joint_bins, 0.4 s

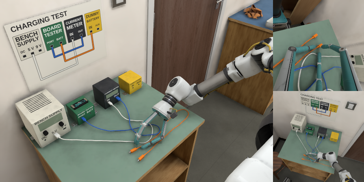R joints 73 55 -121 85 -14 48 114, 474 -106 818, -10 85 -52, 83 36 43, 25, tips 0 -19 200, 16 9 200, -15 13 200. Torso joints 387. Camera 13 280 1593, 60 -49 -64, -64 -77 -1

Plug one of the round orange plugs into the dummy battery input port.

135 134 128 136 124 128 135 45 128 128 128 128 128 128 127 126 128 128
